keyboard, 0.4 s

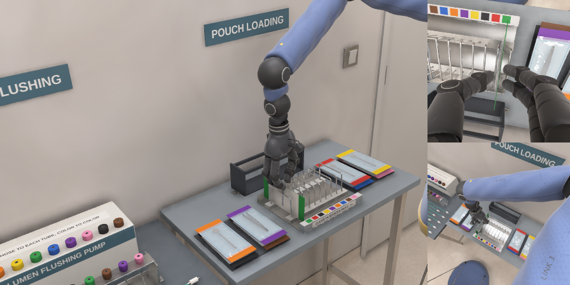R 173 730 1198, 8 100 5, -78 9 -62, 14, tips 0 -19 176, 15 17 178, -15 17 178. Base. Camera 859, -3 44 90, 100 6 0

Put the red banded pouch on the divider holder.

> d32 r19 w28 k2 q13 z75 thumb 0 -32 0 index 0 31 0 middle 0 32 0
